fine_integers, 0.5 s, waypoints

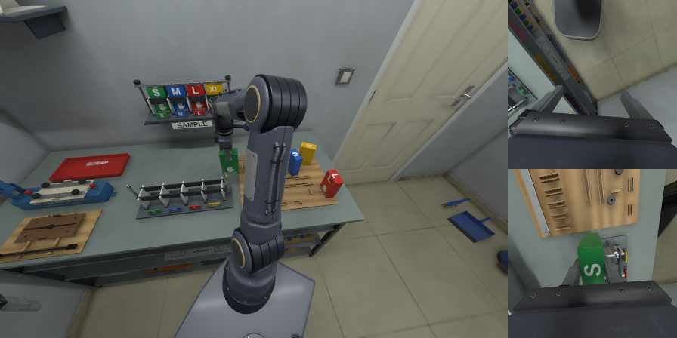R 341 -496 225, 0 0 -100, -50 86 0, 39. L 409 175 302, 0 0 -100, 0 100 0, 110. Base. Head -63 49. Camera 7 -71 737, 29 -59 -75, -89 -45 0
34111,-49608,22544,8162,-30318,52,3928,40942,17498,30188,2,-31398,-17,11000,0,0,0,-11058,8537

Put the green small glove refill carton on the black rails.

48246,-36266,23464,8811,-30146,15,3749,40927,17495,30190,1,-31406,-6,11000,1,-1,-1,-11037,8538
